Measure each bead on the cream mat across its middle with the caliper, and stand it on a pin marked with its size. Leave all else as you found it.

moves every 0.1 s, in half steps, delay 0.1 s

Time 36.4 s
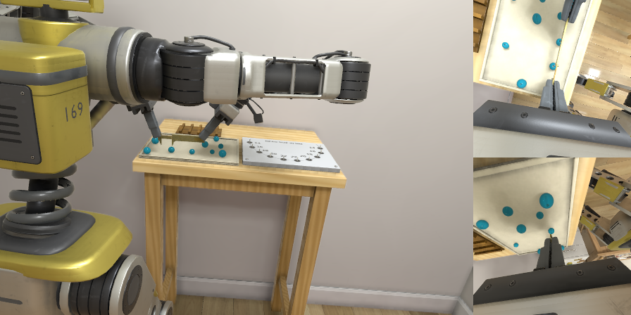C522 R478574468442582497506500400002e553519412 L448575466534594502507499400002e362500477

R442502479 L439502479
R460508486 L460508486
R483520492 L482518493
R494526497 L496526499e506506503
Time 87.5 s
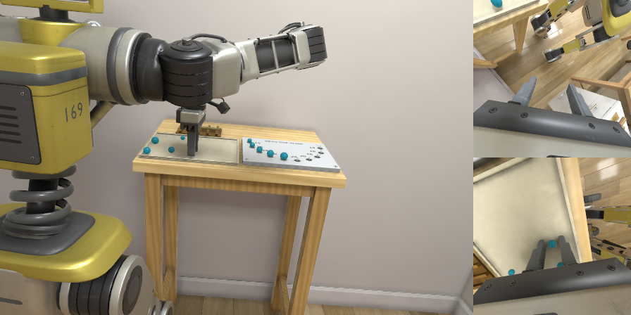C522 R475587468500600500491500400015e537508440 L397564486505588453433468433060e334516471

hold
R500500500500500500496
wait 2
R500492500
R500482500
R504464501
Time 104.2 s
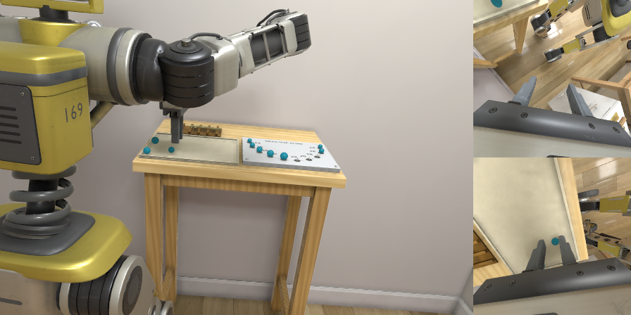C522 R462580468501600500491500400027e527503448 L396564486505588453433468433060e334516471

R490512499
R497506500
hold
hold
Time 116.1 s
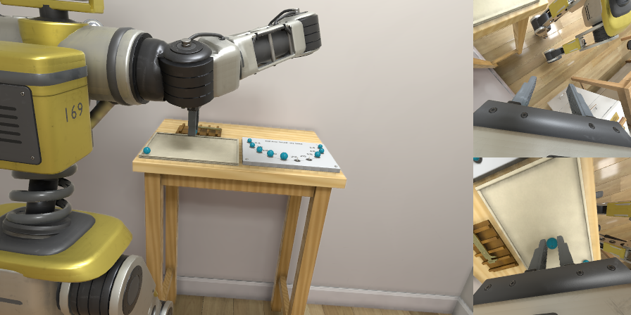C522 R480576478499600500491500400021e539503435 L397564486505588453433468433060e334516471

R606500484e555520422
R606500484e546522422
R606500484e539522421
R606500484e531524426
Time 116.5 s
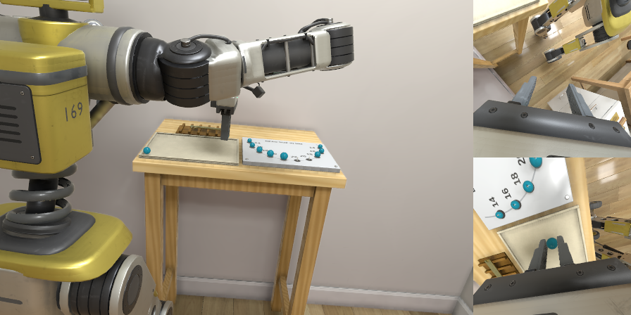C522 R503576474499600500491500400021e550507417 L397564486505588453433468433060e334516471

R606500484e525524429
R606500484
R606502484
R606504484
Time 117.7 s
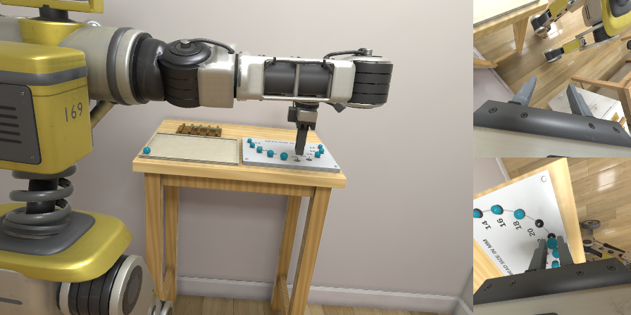C522 R550579467500600500491500400021e555517395 L397564486505588453433468433060e334516471

hold
hold
R499502501
R499506501
R499512501
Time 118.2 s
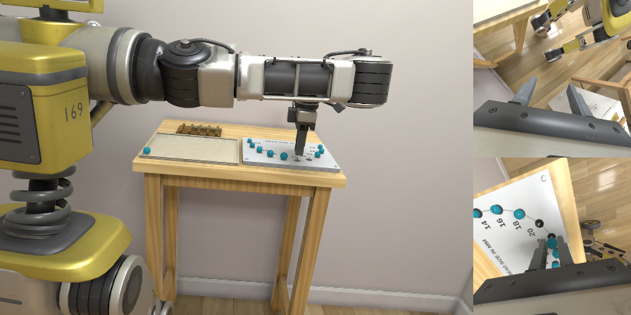C522 R549580467500600500491500400021e555517395 L397564486505588453433468433060e334516471

R500514500
R501516501
R501516501
R500512500
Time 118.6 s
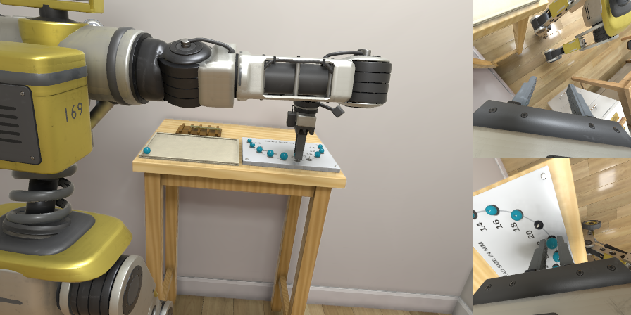C522 R549583467500600500491500400021e555517396 L397564486505588453433468433060e334516471

R500506500500500500508
hold
R500502500
hold
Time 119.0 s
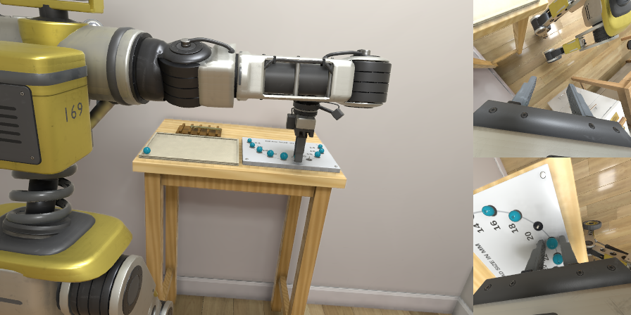C522 R550584467500600500491500400029e555518396 L397564486505588453433468433060e334516471

hold
hold
R500494500
R499486501
R494470500
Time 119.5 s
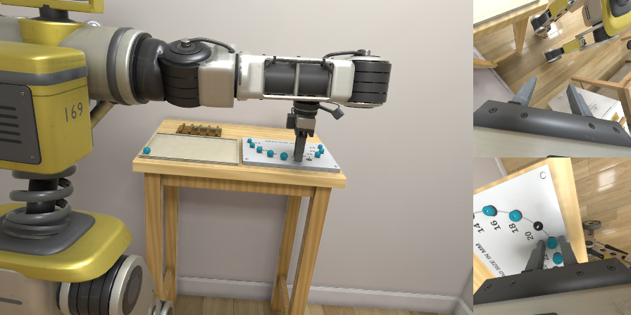C522 R549583467500600500491500400029e555517396 L397564486505588453433468433060e334516471

R487460499
R460468497
R432480497
R409490495e497486514
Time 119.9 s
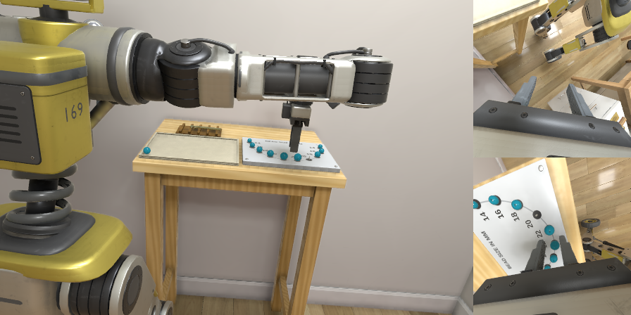C522 R541576467500600500491500400029e555517396 L397564486505588453433468433060e334516471

R398496495
R393500495
R390502495
R391500496
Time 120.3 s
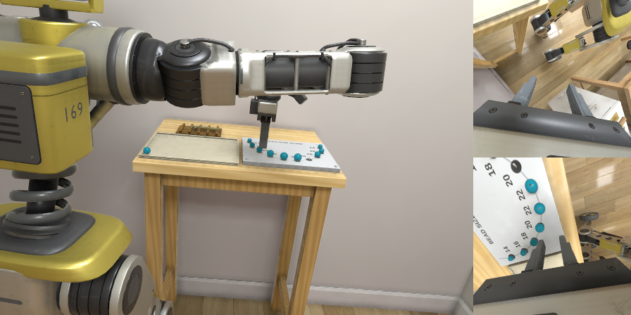C522 R518576466500600500491500400029e554513404 L397564486505588453433468433060e334516471

R393500495e482468564
R393500495
R393500495
R393500495
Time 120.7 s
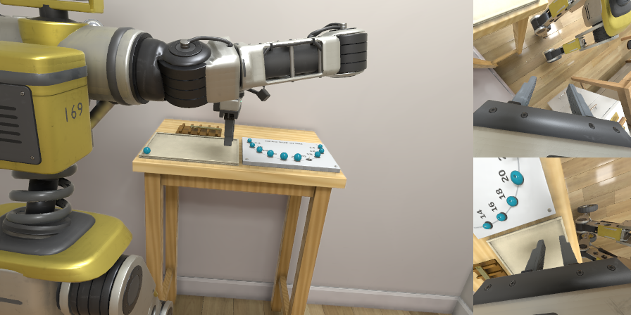C522 R494576465500600500491500400029e549506420 L397564486505588453433468433060e334516471

R391500496e446472588
R391500496e439472586
R393498495e428476584
R393502495
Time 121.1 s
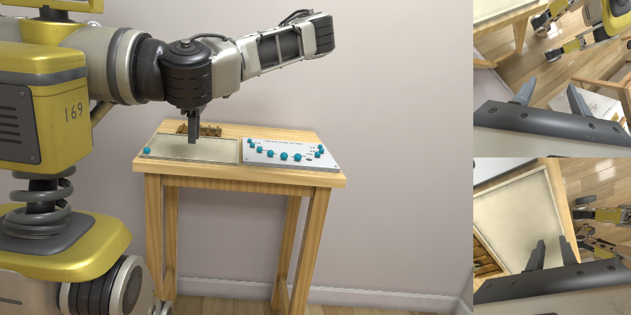C522 R470576463500600500491500400029e535500439 L397564486505588453433468433060e334516471

R393506495501500501500
R400514496
R412522497
R441522497
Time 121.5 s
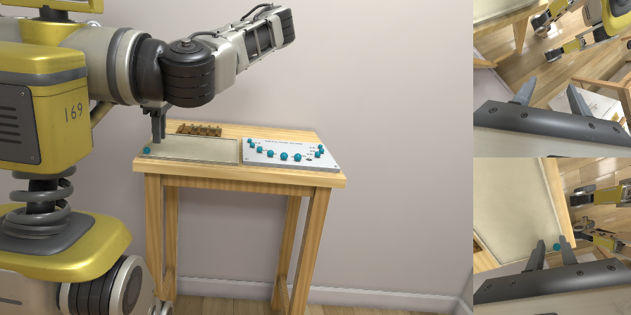C522 R449579463500600500491500400029e516501455 L397564486505588453433468433060e334516471

R472518497
R492512500
Re497494500
hold
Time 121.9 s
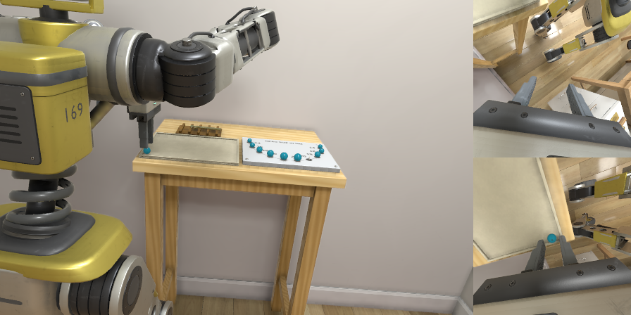C522 R445581462500600500490500400029e512501457 L397564486505588453433468433060e334516471

R500500500
hold
hold
R500504500
R500508500
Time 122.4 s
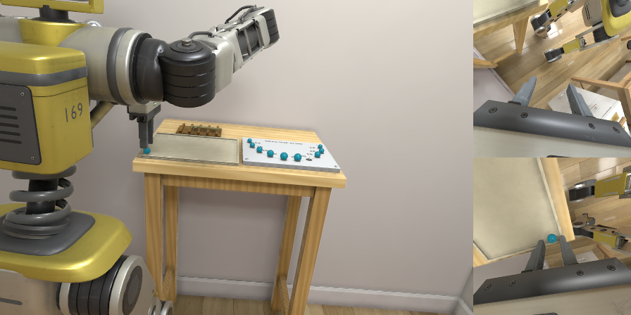C522 R445582462500600500491500400029e512501457 L397564486505588453433468433060e334516471

R500516500
R500522500
R500518500
R500508500
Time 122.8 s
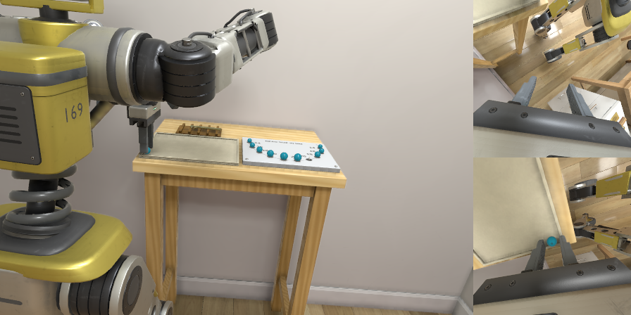C522 R445585462500600500491500400029e511503458 L397564486505588453433468433060e334516471

hold
hold
R501500501500500500488
hold
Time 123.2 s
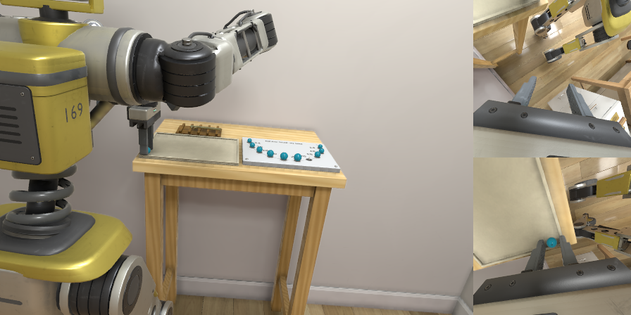C522 R445586462500600500491500400019e511504458 L397564486505588453433468433060e334516471

hold
R500500500500500500496
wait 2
R500494500
R500484500
R503466500
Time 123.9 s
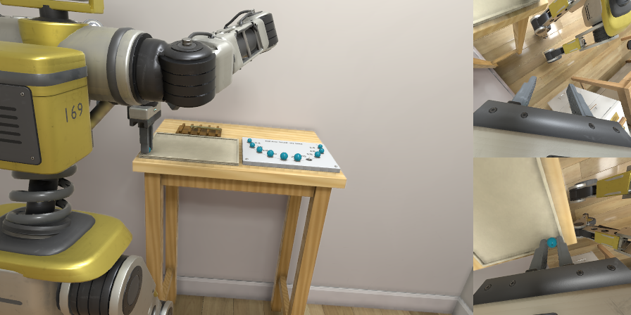C522 R445584463500600500491500400019e512503458 L397564486505588453433468433060e334516471

R511452500
R537458503
R564472504
R588488505
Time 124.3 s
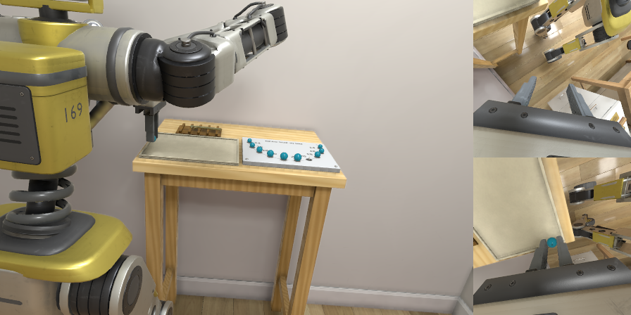C522 R452576463500600500491500400019e521499451 L396564486505588453433468433060e334516471

R602496508
R606500507e582510426
R606500507e573510421
R605500508e566518419
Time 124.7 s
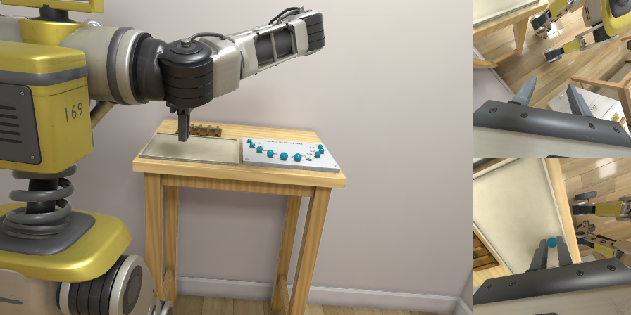C522 R475575464499600500491500400019e539501435 L397564486505588453433468433060e334516471

R606502510e559526418
R607500508e548522418
R606500507
R605500508
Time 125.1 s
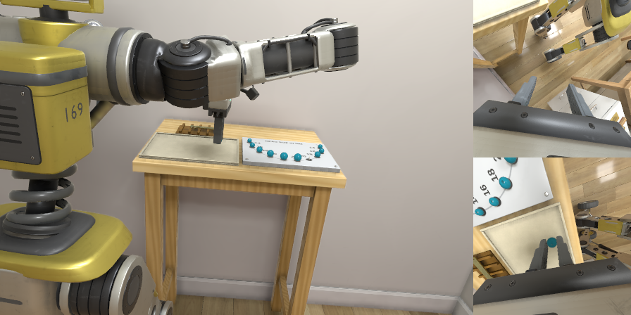C522 R499575466499600501491501400019e550507417 L397564486505588453433468433060e334516471

R605500508499500499500
R605500508
R605500508
R606500507
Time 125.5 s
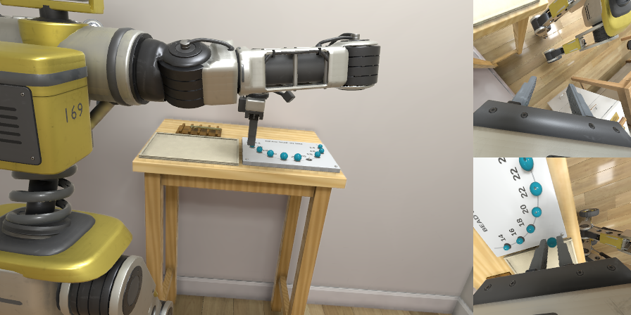C522 R522575468499600500491500400019e554513404 L397564486505588453433468433060e334516471

R606500507
R605502508
R603504510
R599508508e499496496
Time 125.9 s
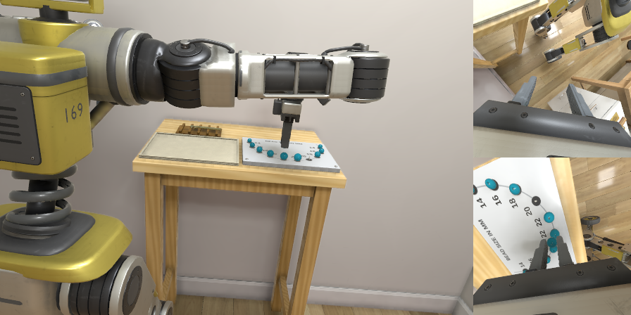C522 R545576469499600500491500400019e555516398 L397564486505588453433468433060e334516471

R586514507e500494503
R557512506
R528510503
R511504503
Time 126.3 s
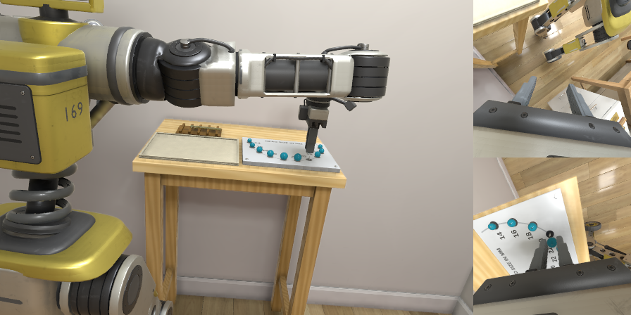C522 R558578470500600500491500400019e555515398 L397564486505588453433468433060e334516471

R501504501
hold
hold
hold
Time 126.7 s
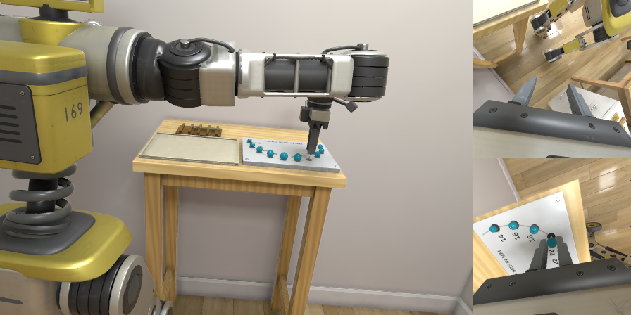C522 R559579470500600500491500400019e555515399 L397564486505588453433468433060e334516471

R499502501
R497506503
R497512503
R499514501
R500516500
